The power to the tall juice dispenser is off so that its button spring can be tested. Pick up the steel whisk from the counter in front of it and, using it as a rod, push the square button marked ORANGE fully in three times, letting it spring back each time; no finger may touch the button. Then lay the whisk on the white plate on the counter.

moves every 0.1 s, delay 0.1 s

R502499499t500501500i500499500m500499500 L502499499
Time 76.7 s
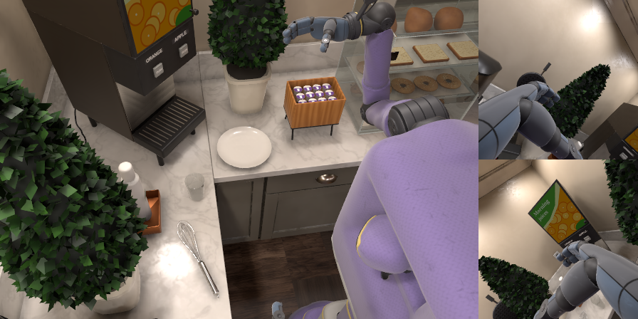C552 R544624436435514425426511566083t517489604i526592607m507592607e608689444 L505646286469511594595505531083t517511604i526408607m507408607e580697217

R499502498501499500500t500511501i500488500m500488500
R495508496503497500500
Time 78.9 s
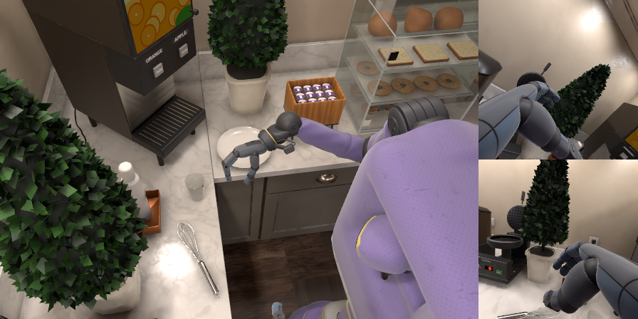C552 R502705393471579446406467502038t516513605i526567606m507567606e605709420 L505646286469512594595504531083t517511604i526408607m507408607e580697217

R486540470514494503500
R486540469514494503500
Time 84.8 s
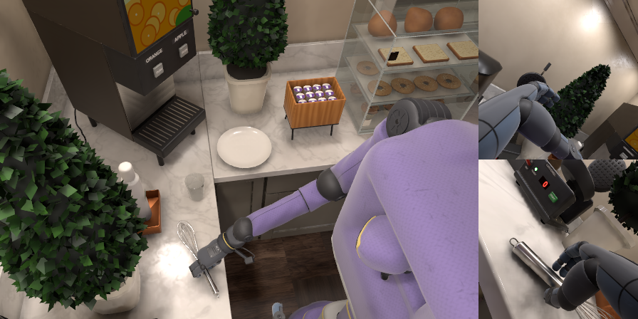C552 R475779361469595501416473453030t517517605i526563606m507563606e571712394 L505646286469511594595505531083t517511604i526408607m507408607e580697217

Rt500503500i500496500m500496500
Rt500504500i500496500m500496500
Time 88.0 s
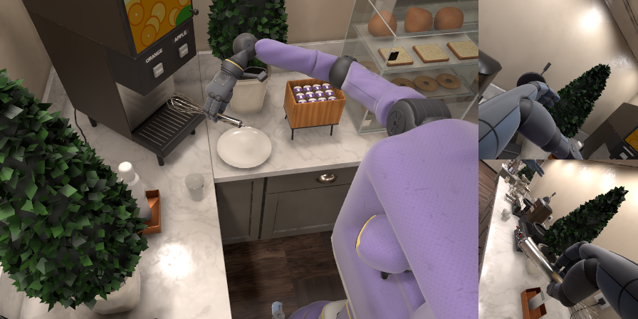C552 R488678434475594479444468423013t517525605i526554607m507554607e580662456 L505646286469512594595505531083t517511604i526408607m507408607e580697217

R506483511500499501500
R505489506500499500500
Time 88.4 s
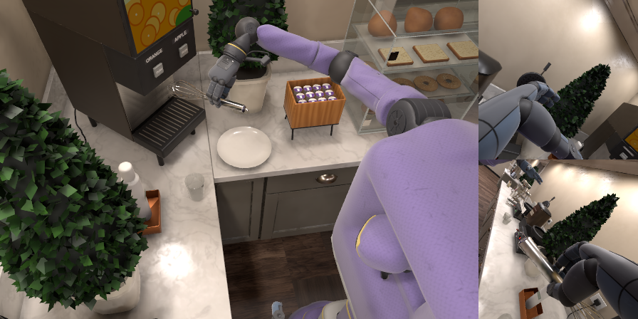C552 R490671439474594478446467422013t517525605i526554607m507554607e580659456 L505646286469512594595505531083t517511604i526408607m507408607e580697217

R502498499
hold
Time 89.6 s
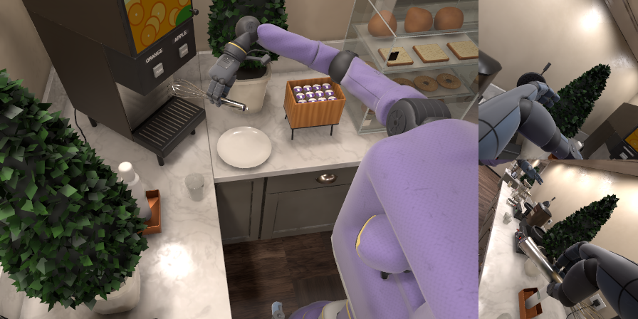C552 R490671439474594479447467422013t517525605i526554607m507554607e580659457 L505646286469512594595505531083t517511604i526408607m507408607e580697217

R496496505505501508500
R495496505505501508500i500479488m500488494
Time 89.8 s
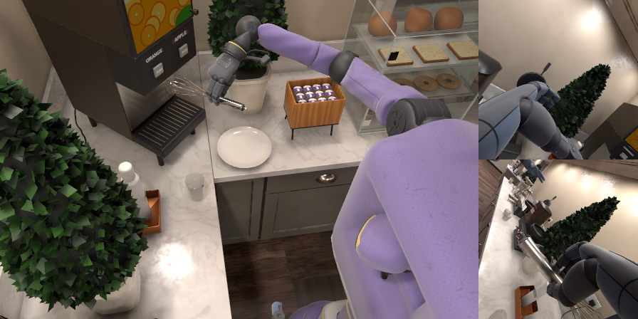C552 R489670441469593482448467421013t517525605i526554607m507554607e580659456 L505646286469512594595505531083t517511604i526408607m507408607e580697217

R494496505504500506500
R494497505503500504500
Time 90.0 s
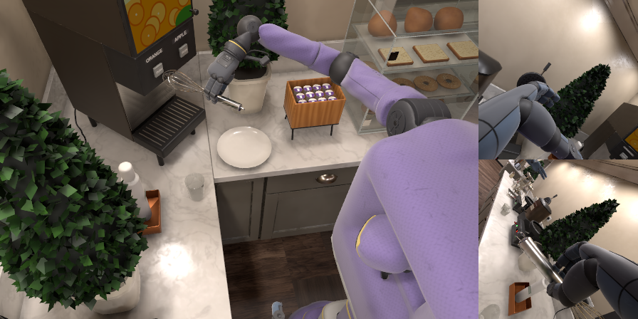C552 R487670442464592485449467420013t517525605i526554607m507554607e580660456 L505646286469512594595505531083t517511604i526408607m507408607e580697217

R495497504
R497498502
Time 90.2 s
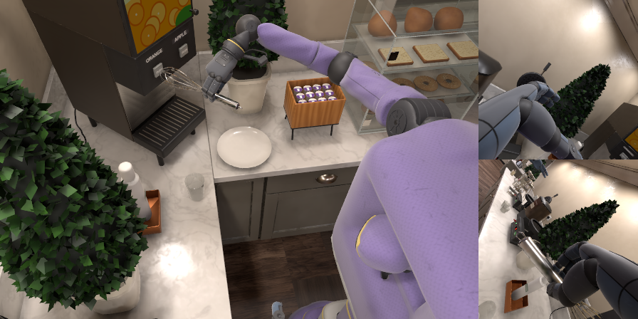C552 R486670443462591487450468420013t517525605i526554606m507554606e579660456 L505646286469512594595505531083t517511604i526408607m507408607e580697217

R499497501
hold
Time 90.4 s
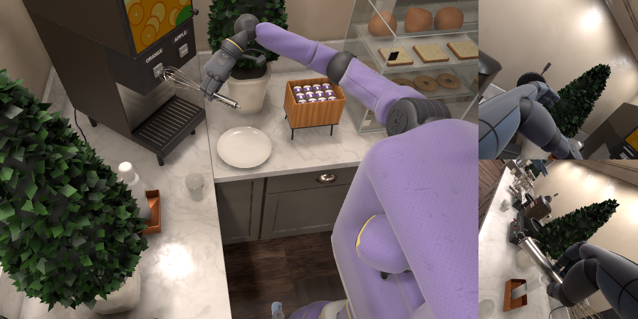C552 R484670444461591487450468419013t517525605i526554606m507554606e578659456 L505646286469512594595504531083t517511604i526408607m507408607e580697217

R501498500
R500498500
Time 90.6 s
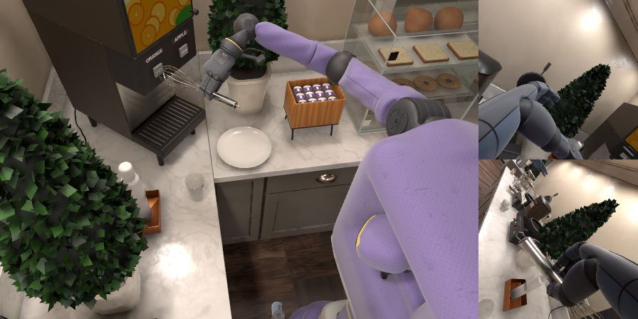C552 R484669444461591488450468419013t517525605i526554606m507554606e578659456 L505646286469512594595505531083t517511604i526408607m507408607e580697217

hold
R500498500
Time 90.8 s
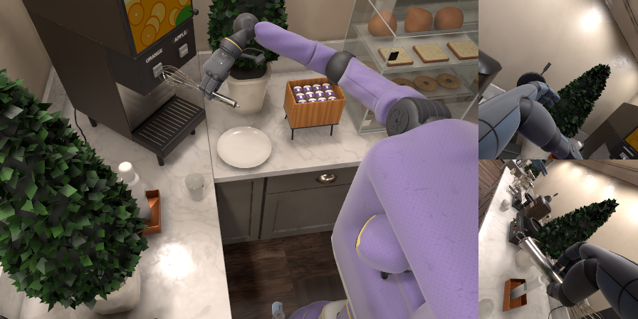C552 R484669445461591487450468420013t517525605i526554606m507554606e577659456 L505646286469512594595505531083t517511604i526408607m507408607e580697217

hold
R500498500
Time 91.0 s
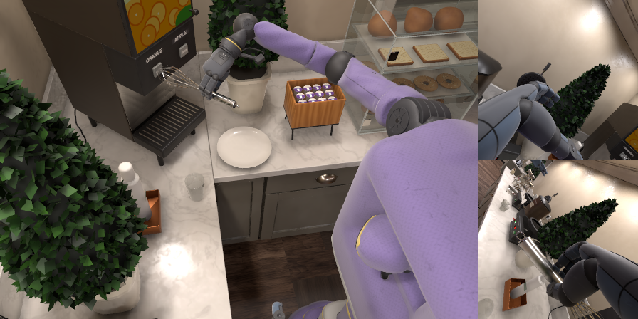C552 R484669445461591487450468420013t517525605i526554606m507554606e577659456 L505646286469512594595505531083t517511604i526408607m507408607e580697217

hold
hold
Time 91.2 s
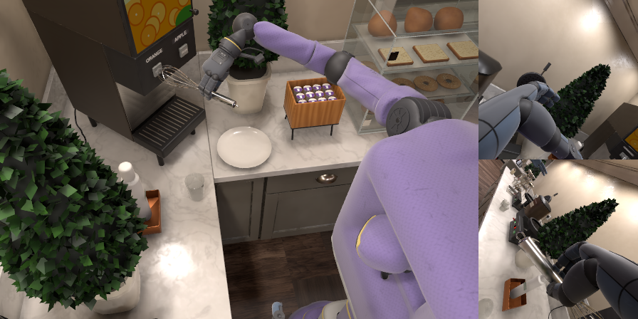C552 R483669445461591487450468420013t517525605i526554606m507554606e577659456 L505646286469512594595505531083t517511604i526408607m507408607e580697217

R501498500
hold
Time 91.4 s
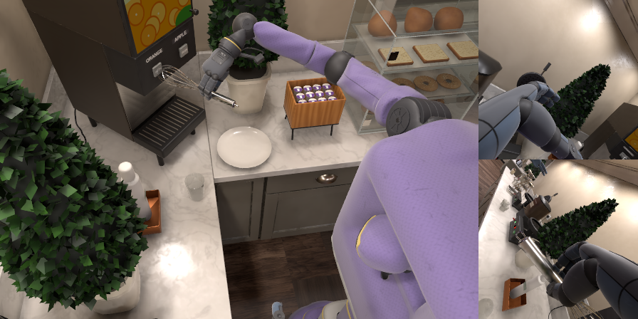C552 R483669445461591487450468420013t517525605i526554606m507554606e576659456 L505646286469512594595505531083t517511604i526408607m507408607e580697217

hold
hold
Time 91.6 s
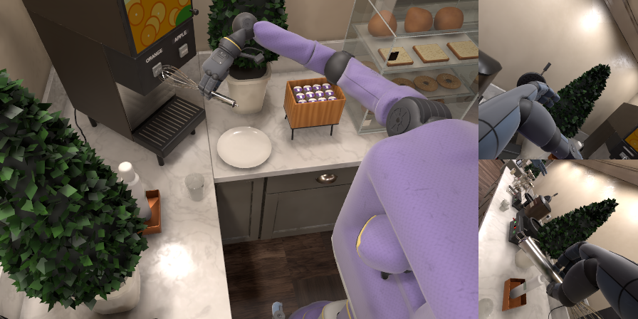C552 R483669445461591487450468419013t517525605i526554606m507554606e576659456 L505646286469512594595505531083t517511604i526408607m507408607e580697217

R500498500
hold
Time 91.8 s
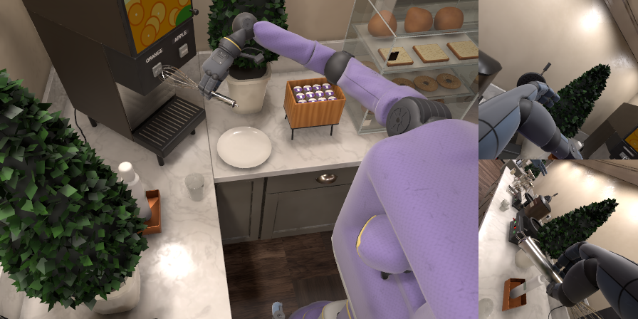C552 R483669445461591487450468419013t517525605i526554606m507554606e576659456 L505646286469512594595505531083t517511604i526408607m507408607e580697217

hold
hold
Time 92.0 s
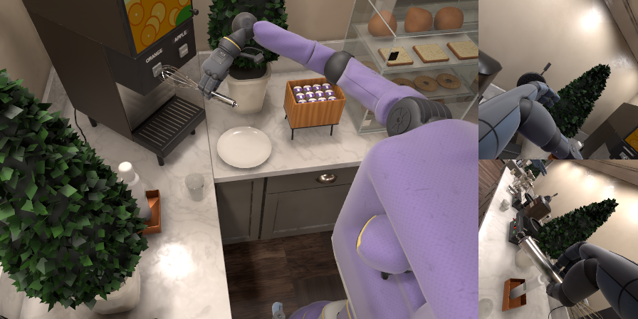C552 R483669445461591487450468419013t518525605i526554606m507554606e576659455 L505646286469512594595505531083t517511604i526408607m507408607e580697217

hold
Rt501528488i500480489
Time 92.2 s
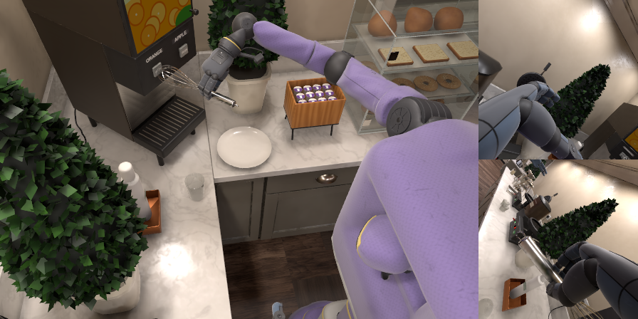C552 R483669445461591487450468419013t518525605i526554606m507554606e576659455 L505646286469512594595505531083t517511604i526408607m507408607e580697217

hold
hold
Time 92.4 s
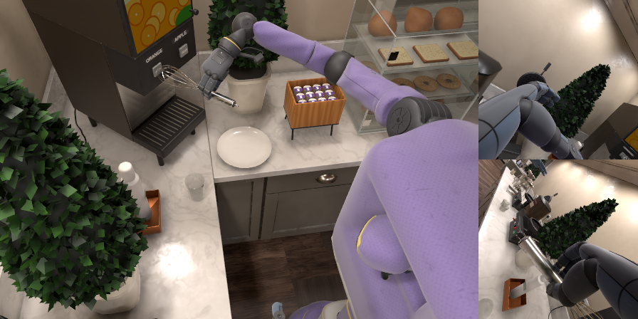C552 R483669445461591487450468419013t518525605i526554606m507554606e576659455 L505646286469512594595505531083t517511604i526408607m507408607e580697217

R504498498
R507498496
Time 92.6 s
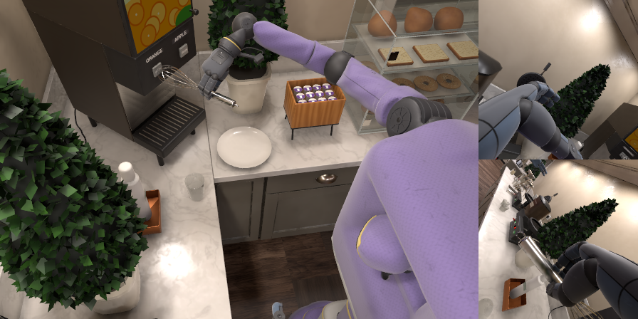C552 R483669445461591487450468420013t517525605i526554606m507554606e576659455 L505646286469512594595505531083t517511604i526408607m507408607e580697217

R509499495
R508498495
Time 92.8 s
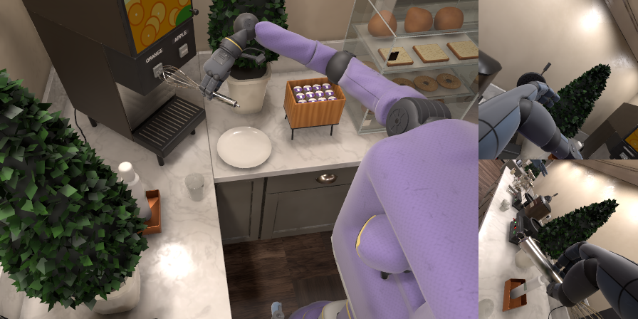C552 R484669444461591488450468419013t517525605i526554606m507554606e578659456 L505646286469512594595504531083t517511604i526408607m507408607e580697217

R506498496
hold
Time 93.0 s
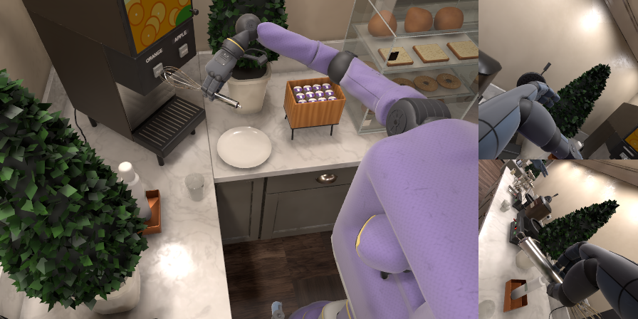C552 R486669443461591488450468420013t517525605i526554606m507554606e579659456 L505646286469512594595505531083t517511604i526408607m507408607e580697217

R501499500
R498498502
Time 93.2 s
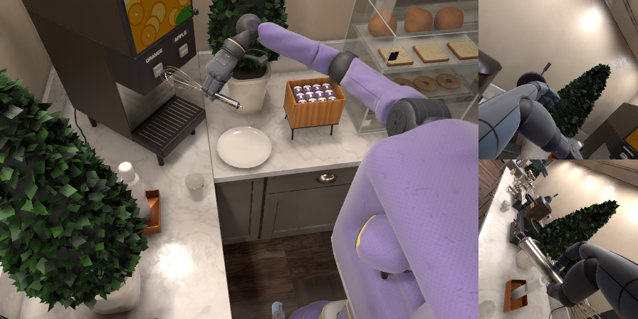C552 R486669443461591488450468420013t517525605i526554606m507554606e579660456 L505646286469512594595505531083t517511604i526408607m507408607e580697217

R496498502
R497498502
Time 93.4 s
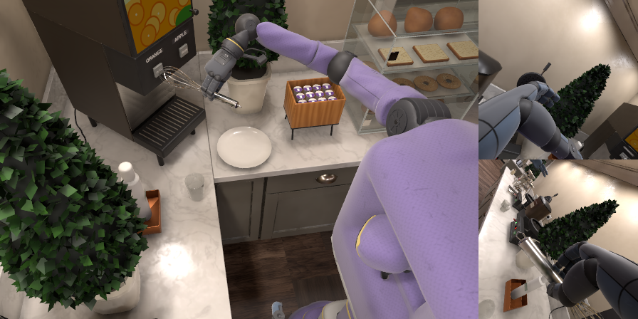C552 R485669444461591488450468420013t517525605i526554606m507554606e579659456 L505646286469512594595504531083t517511604i526408607m507408607e580697217

R498498501
R499498501
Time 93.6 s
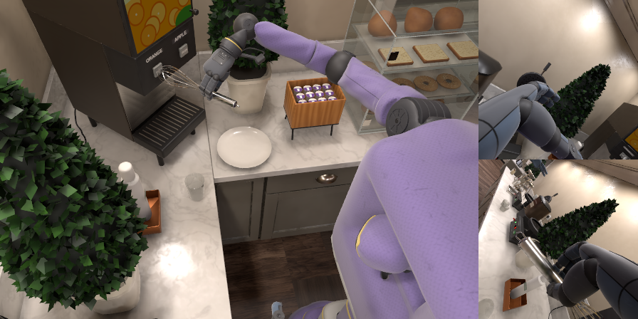C552 R484669445461591487450468419013t517525605i526554606m507554606e577659456 L505646286469512594595504531083t517511604i526408607m507408607e580697217

R499498500
R500498500
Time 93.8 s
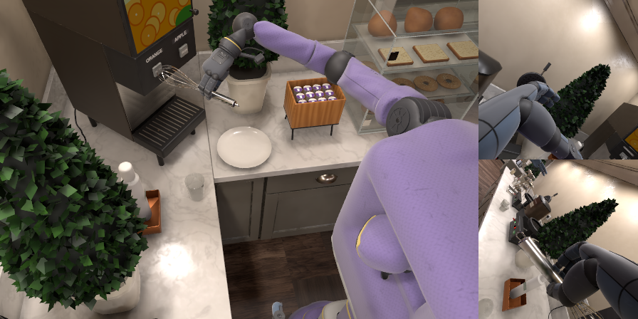C552 R483669445461591487450468420013t517525605i526554606m507554606e577659456 L505646286469512594595505531083t517511604i526408607m507408607e580697217

hold
hold
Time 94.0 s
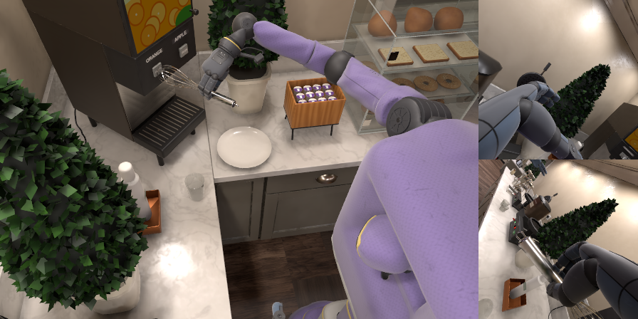C552 R483669445461591487450468420013t517525605i526554606m507554606e576659456 L505646286469512594595505531083t517511604i526408607m507408607e580697217

R504499498
R507499496
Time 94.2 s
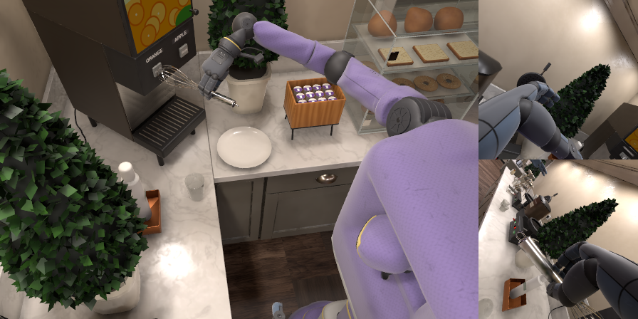C552 R483669445461591487450468420013t517525605i526554606m507554606e576659456 L505646286469512594595505531083t517511604i526408607m507408607e580697217

R508498495
R508497496e507497503
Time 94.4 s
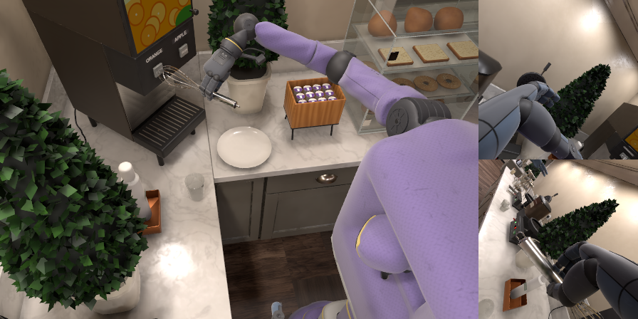C552 R484669444461591488450468419013t517525605i526554606m507554606e578659456 L505646286469512594595504531083t517511604i526408607m507408607e580697217

R507498496
hold
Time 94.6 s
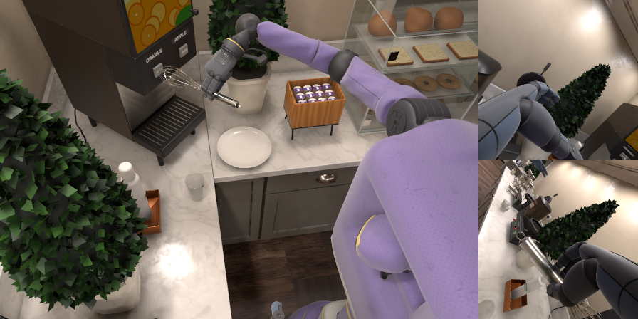C552 R486669443461591488450468419013t517525605i526554606m507554606e579659457 L505646286469512594595504531083t517511604i526408607m507408607e580697217

R500498500
R497498502
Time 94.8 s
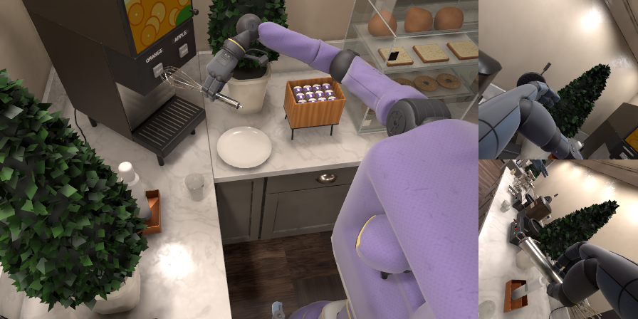C552 R486669443461591488450468420013t517525605i526554606m507554606e580659457 L505646286469512594595505531083t517511604i526408607m507408607e580697217

R496498502
R497498502
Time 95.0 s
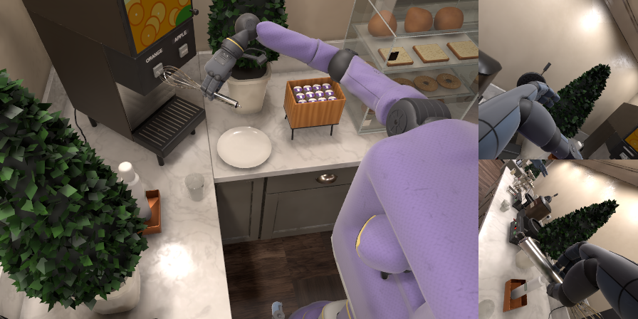C552 R485669444461591487450468420013t517525605i526554606m507554606e579658457 L505646286469512594595505531083t517511604i526408607m507408607e580697217

R498498501
R499498501
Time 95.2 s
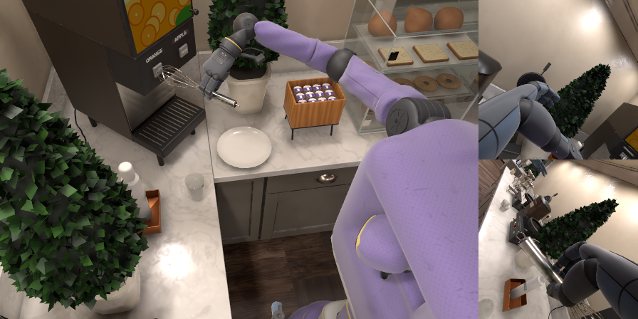C552 R484669445461591487450468420013t517525605i526554606m507554606e578658456 L505646286469512594595505531083t517511604i526408607m507408607e580697217

hold
R500498500
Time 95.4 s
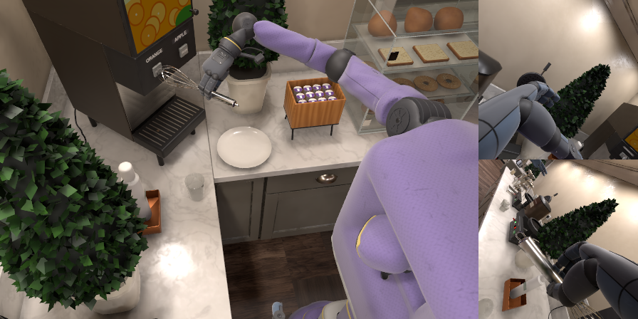C552 R483669445461591487450468419013t517525605i526554606m507554606e577658456 L505646286469512594595505531083t517511604i526408607m507408607e580697217

hold
hold
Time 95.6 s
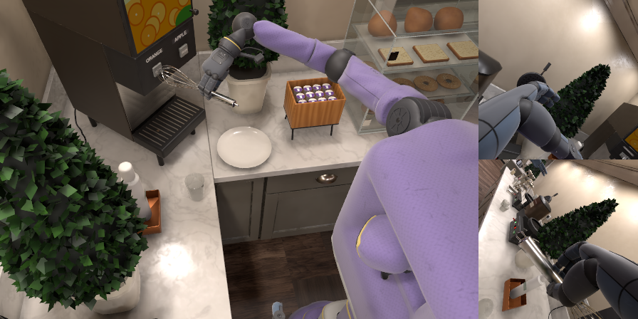C552 R483669445461591487450468419013t517525605i526554606m507554606e577658456 L505646286469512594595505531083t517511604i526408607m507408607e580697217

hold
R506500498500500500500
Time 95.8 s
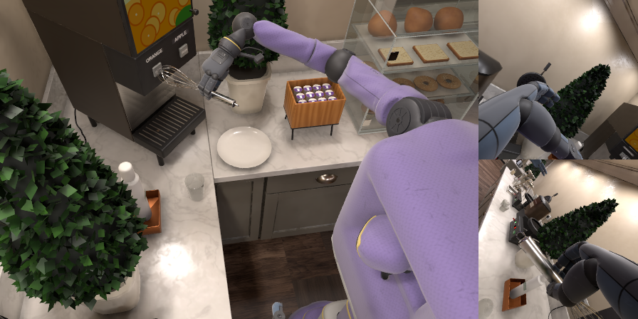C552 R483669445461591487450468419013t517525605i526554606m507554606e577658456 L505646286469512594595505531083t517511604i526408607m507408607e580697217

R511502495501499499500
R518507494503499497500
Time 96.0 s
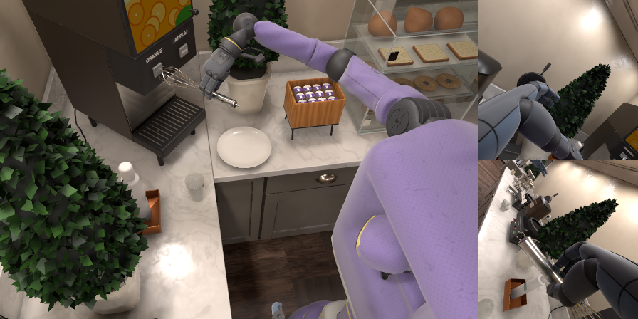C552 R484669444462591488450468419013t517525605i526554606m507554606e577658456 L505646286469512594595504531083t517511604i526408607m507408607e580697217

R523514495504499496500
R526526501505499496500
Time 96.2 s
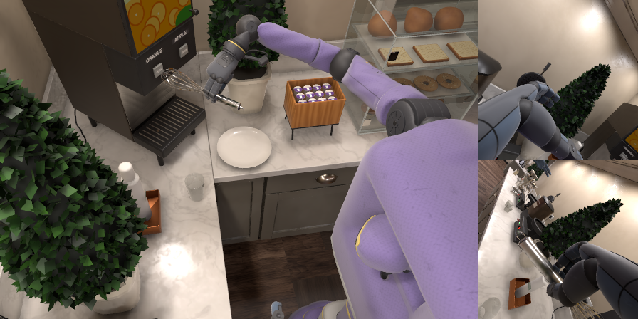C552 R487671444463592489450470418013t517525605i526554606m507554606e580658457 L505646286469512594595504531083t517511604i526408607m507408607e580697217

R525535507506500495500
R524542512507500494500
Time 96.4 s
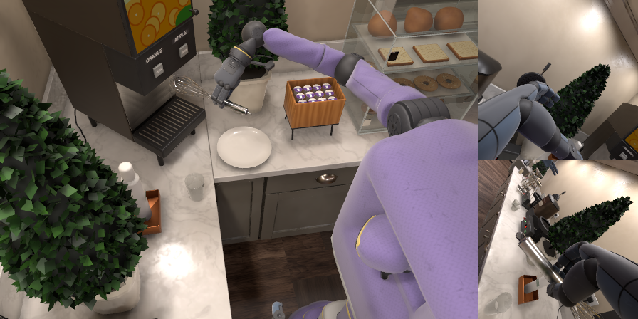C552 R493679444467594493450476417013t517525605i526554606m507554606e584662457 L505646286469512594595505531083t517511604i526408607m507408607e580697217

R523544515508500495500
R522546517508500495500
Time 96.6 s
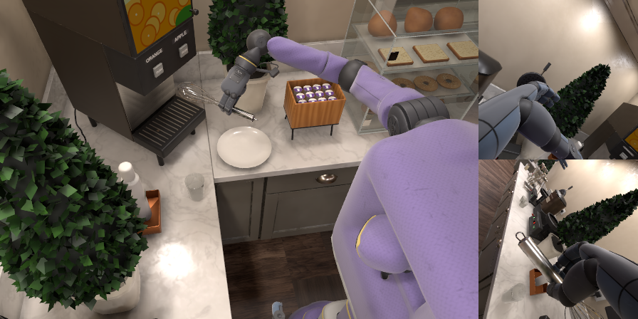C552 R498688447471596498449483416013t517525605i526554606m507554606e588667456 L505646286469512594595504531083t517511604i526408607m507408607e580697217

R522546518508501495500e515511497
R521547519508501495500
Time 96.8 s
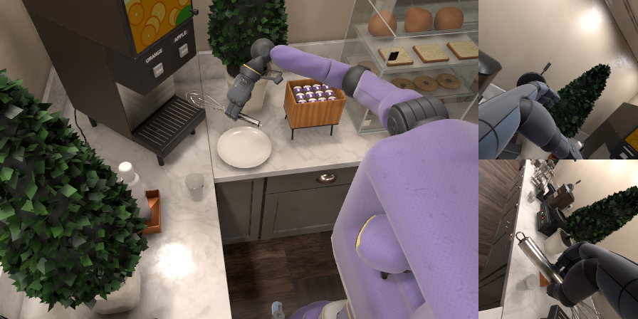C552 R502699452475597504448490415013t517525605i526554606m507554606e592671455 L505646286469512594595505531083t517511604i526408607m507408607e580697217

R521546519508501495500
R520547518507501495500
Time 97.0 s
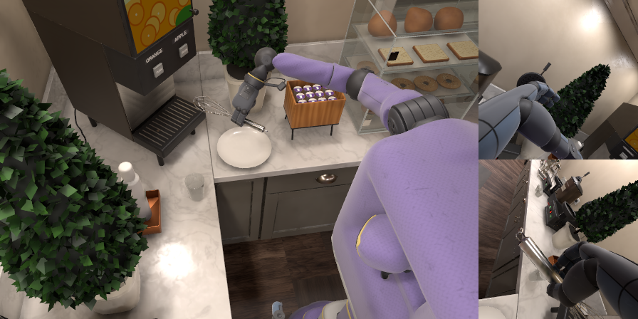C552 R506707455477597508447495415013t517525605i526554606m507554606e595673454 L505646286469512594595505531083t517511604i526408607m507408607e581697217

R520547518507501496500
R520547519508501496500
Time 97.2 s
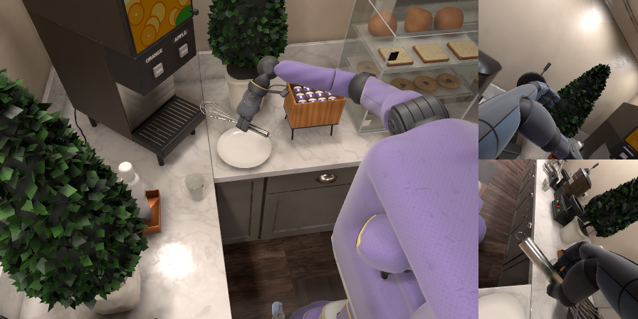C552 R511720460482597514446503416013t517525605i526554606m507554606e597675453 L505646286469512594595505531083t517511604i526408607m507408607e581697217

R519547519508501496500
R517546519508501496500
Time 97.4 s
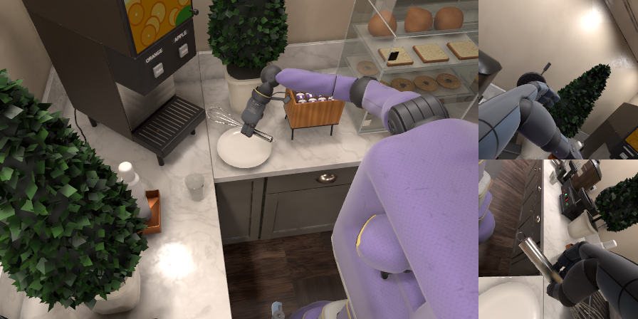C552 R515730465485597520446509416013t517525605i526554606m507554606e599678452 L505646286469512594595504531083t517511604i526408607m507408607e581697217

R516547520508501497500
R513546519508501497500
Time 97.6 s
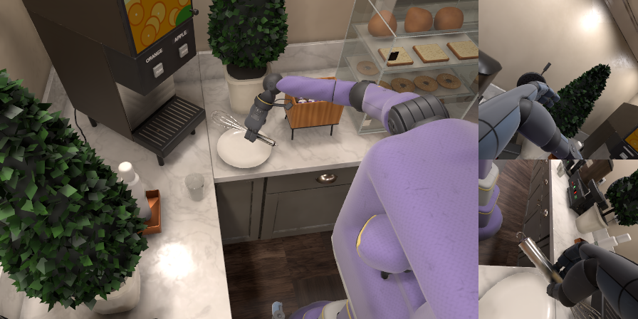C552 R519741470488596526446516418013t517525605i526554606m507554606e599680450 L505646286469512594595505531083t517511604i526408607m507408607e581697217

R510545517508501497500
R507540514507501498500
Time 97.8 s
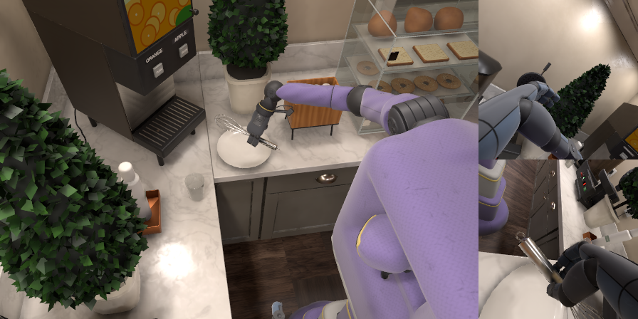C552 R521751474491595531445521419013t517525605i526554606m507554606e597683449 L505646286469512594595505531083t517511604i526408607m507408607e581697217

R506535511506501498500
R504529507505500499500
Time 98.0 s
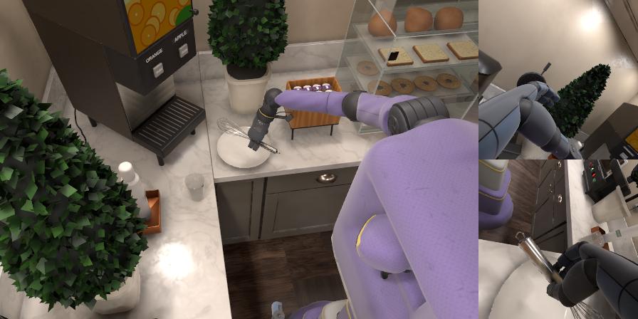C552 R522758477492593535445525420013t517525605i526554606m507554606e594686446 L505646286469512594595504531083t517511604i526408607m507408607e581697217

R502524503503500499500
R501517500502501500500
